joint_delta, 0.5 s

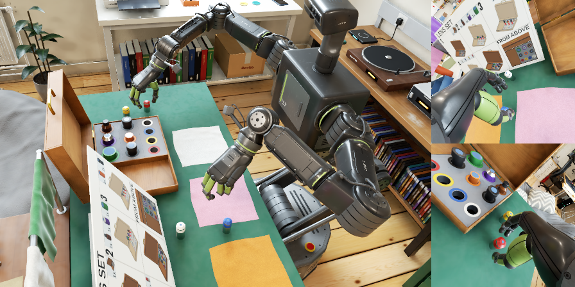R joints 109 58 -111 100 81 -51 32, 549 -266 822, -1 1 -100, 97 26 0, 43, tips 15 18 125, 23 76 125, 6 76 125, -10 40 66, -22 39 59. L joints 108 61 -86 126 -109 97 -96, 436 257 909, 0 -1 -100, -92 -39 0, 44, tips 15 -17 124, 24 -76 126, 7 -76 126, -10 -40 66, -22 -39 59. Torso joints 237. Base. Camera 672 798 1635, -27 -67 -69, -95 30 8

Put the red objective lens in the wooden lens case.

R500499500499500500500501t500500500i500500500m500500500r500500501l500500500 L477615498537471469446499t500500500i500500500m500500500r500500500l500500500 B500500500
